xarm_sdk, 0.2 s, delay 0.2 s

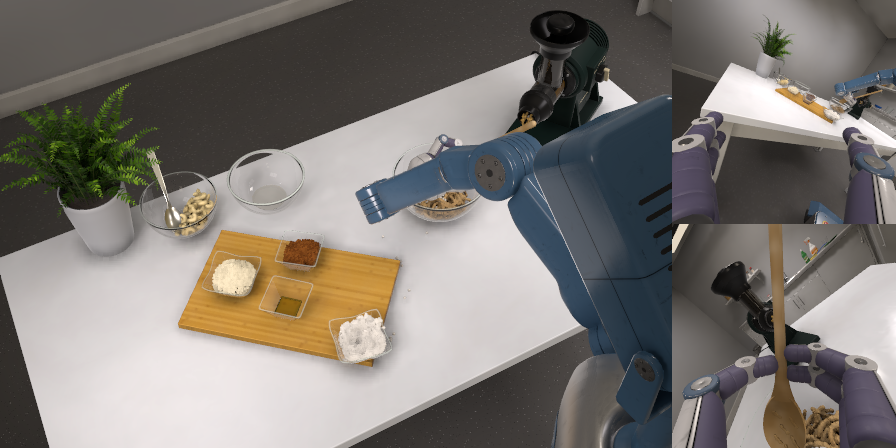R 420 -658 908, -59 -80 -9, -60 51 -61, 5, tips 0 -14 130, 12 8 130, -12 9 130. L 607 334 868, 42 -90 -9, -83 -42 37, 126, tips 0 75 145, 12 -74 147, -12 -74 147. Camera 250 531 2060, 24 -61 -75, -95 -31 -5
right.set_servo_cartesian([420.3, -657.7, 908.3, -98.7, -51.9, 150.5])
right.set_gripper_position(35)
right.move_thumb(0.0, -13.8, 129.5)
right.move_index(11.5, 8.2, 130.0)
right.move_middle(-11.5, 8.8, 130.3)
left.set_servo_cartesian([607.4, 334.1, 868.2, 103.2, -67.8, 12.5])
left.set_gripper_position(850)
left.move_thumb(0.0, 75.1, 145.4)
left.move_index(11.5, -74.0, 146.6)
left.move_middle(-11.5, -74.0, 146.6)

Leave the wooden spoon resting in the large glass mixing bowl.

right.set_servo_cartesian([416.3, -650.7, 887.1, -129.1, -43.9, 156.4])
right.set_gripper_position(0)
right.move_thumb(0.0, -1.5, 122.3)
right.move_index(11.5, -3.5, 122.3)
right.move_middle(-11.5, -1.3, 124.2)
left.set_servo_cartesian([607.3, 334.0, 868.2, 103.0, -67.8, 12.6])
